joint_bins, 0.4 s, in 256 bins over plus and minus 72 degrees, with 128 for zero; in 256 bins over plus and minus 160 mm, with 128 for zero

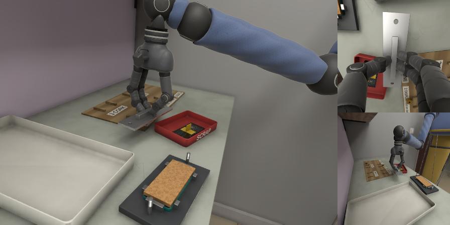R joints 27 0 3 81 -6 -107 40, 876 -250 93, 2 0 -100, 79 -61 1, 8, tips 0 -15 176, 15 15 177, -15 15 178. Torso joints 930. Base. Camera 919 308 318, -16 -91 -39, -99 13 11

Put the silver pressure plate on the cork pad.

126 122 113 131 132 126 138 0 128 128 128 128 128 128 128 128 128 128 128 128 128
